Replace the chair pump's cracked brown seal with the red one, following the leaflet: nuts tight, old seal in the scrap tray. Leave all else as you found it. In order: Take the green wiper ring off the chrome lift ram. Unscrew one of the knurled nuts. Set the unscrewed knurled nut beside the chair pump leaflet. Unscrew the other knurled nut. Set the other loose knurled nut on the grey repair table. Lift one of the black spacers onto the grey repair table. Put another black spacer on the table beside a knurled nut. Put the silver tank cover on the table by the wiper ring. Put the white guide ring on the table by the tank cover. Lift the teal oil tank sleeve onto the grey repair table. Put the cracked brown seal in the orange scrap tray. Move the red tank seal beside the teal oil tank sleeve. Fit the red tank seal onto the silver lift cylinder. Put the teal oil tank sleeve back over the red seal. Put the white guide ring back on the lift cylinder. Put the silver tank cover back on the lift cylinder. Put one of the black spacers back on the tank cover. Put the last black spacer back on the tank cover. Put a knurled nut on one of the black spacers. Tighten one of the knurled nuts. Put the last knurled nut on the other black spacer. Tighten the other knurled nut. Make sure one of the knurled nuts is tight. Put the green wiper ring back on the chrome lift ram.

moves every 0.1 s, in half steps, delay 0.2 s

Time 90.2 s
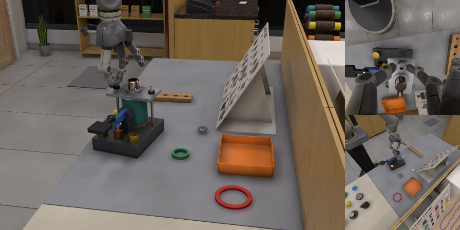C526 R456618554501600501538498593025t500472676i530620662m500520678r470619662e391486510

R499494499t500511497r500492505
Ri500498501r500492505
Rr500492505
Rr500492504
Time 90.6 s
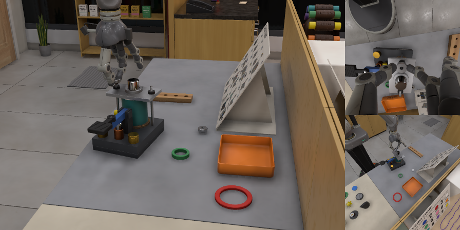C526 R455616554501600501538498593024t500473675i530609670m500520678r470609668e391486510

Ri500497502r500492504
R501494499i500495503r500493503
R501482499
R505472506500502500500
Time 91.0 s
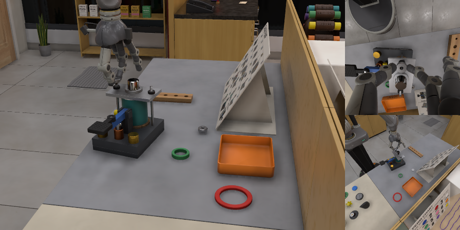C526 R455616554501600501538498593024t500473676i530607670m500520678r470599674e391486510

R524472527500510500500
R546480548500516500500i500498501
R562492565500520500500
R566506570500522500500
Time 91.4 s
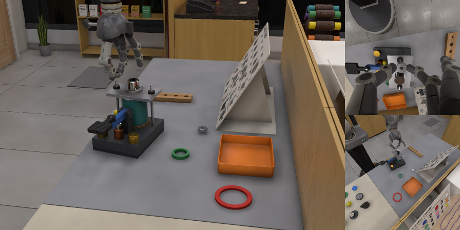C526 R458611557501600502541498591024t500473676i530603673m500520678r470595676e390486510

R562530565500522500500
R555554558501524499500i500498501
R540576542501524499500
R526590525500522497500
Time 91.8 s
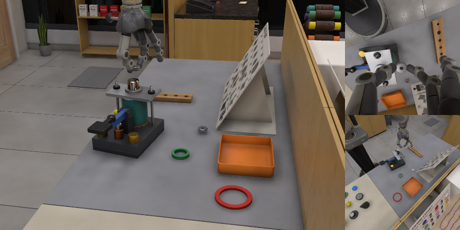C526 R471613571500600501555499583024t500473676i530602674m500520678r470595676e401496520

R518596516502522496500
R513594515503522497500
R511584509501518499500
R508572506501516499500
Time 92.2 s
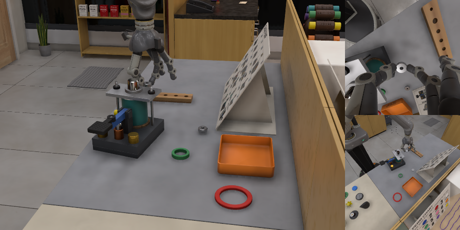C526 R478632579501600501570499572024t500473676i530600675m500520678r470595676e411509529

R504554504501512499500
R501536501501508499500
R501516499
Rt500509497i500499500m500485495
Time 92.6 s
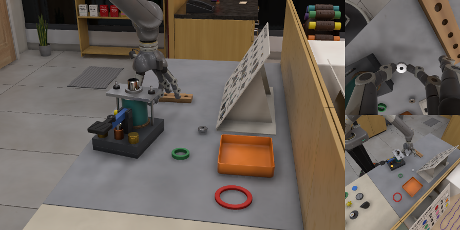C526 R480648581500600501578499562024t500473676i530600675m500520678r470595676e416519534

R500498500t500506498m500490497r500499501
R500500500t500504499i500499500m500492498r500501500
Ri500498501
Rm500491497r500502499
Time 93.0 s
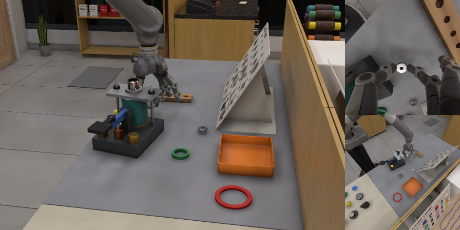C526 R480650581501600501579498561025t500472676i530599675m500520678r470595676e417520534

Ri500499500
hold
R500502500
R500512503
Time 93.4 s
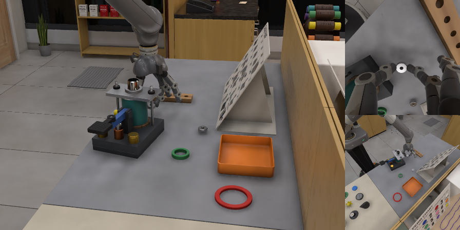C526 R480651581501600501579498561026t500472676i530597675m500521678r470596675e417520534

R500524503
R500528500
R500526500
R500518500
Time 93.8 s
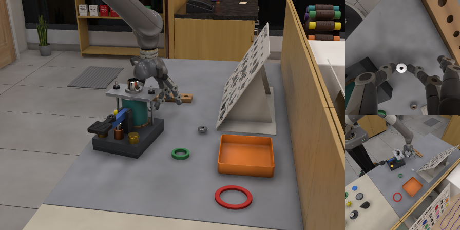C526 R480654581501600501579498561026t500472676i530597675m500521678r470597675e418522535

R500512500
R499506499
hold
Rt500506498m500490497
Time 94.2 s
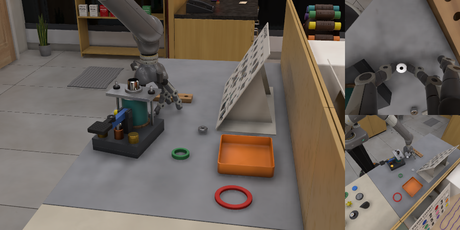C526 R481658581501600501579498561025t500472676i530597675m500521678r470597675e419525536

Ri500499501r500499501
R500500500t500504499m500493498
Rt500501500i500499500m500498500r500499500
Rt500499500i500500499m500501500r500500499
